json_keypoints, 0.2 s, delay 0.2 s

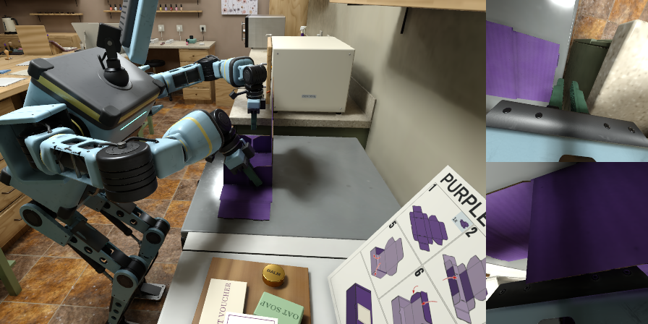R 594 -88 21, 58 4 -81, -6 100 0, 2. L 526 308 33, 0 2 -100, -9 100 2, 14. Base. Camera 683 -837 491, -15 87 -48, 98 17 0
{"right": {"points": [524.6, -92.1, 118.4, 594.9, -98.7, 20.7, 593.5, -76.4, 20.8]}, "left": {"points": [526.6, 305.6, 153.5, 524.8, 325.0, 33.8, 527.9, 290.9, 33.2]}, "base": [0.0, 0.0, 0.000]}

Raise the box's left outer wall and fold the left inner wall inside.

{"right": {"points": [523.6, -93.0, 104.0, 596.8, -99.5, 8.6, 595.7, -79.3, 8.5]}, "left": {"points": [531.7, 299.1, 130.0, 530.3, 317.8, 10.3, 533.4, 283.8, 9.8]}}
